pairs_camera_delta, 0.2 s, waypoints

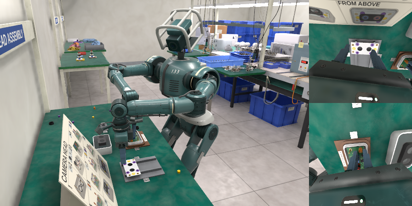R -118 163 1178, 0 93 36, -90 15 -40, 16. L -127 215 947, 3 94 35, -13 -35 93, 63. Base. Camera 1434, 0 -93 -36

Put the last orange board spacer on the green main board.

R: position x=-12 y=-22 z=+10 grip=+7 | base forward=+0 left=+0 turn_left=+0.0
